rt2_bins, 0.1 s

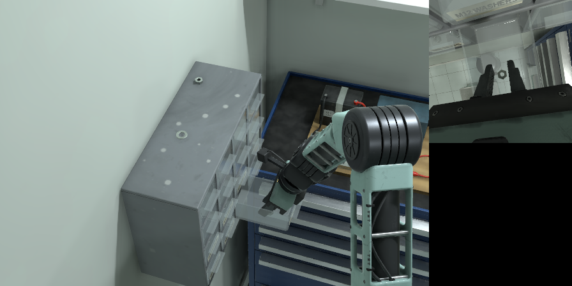R 527 -493 1184, 46 0 -89, 0 -100 0, 25. Camera 266 404 2393, 27 -63 -73, -94 -34 -5

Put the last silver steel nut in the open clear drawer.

0 125 127 141 128 128 128 196
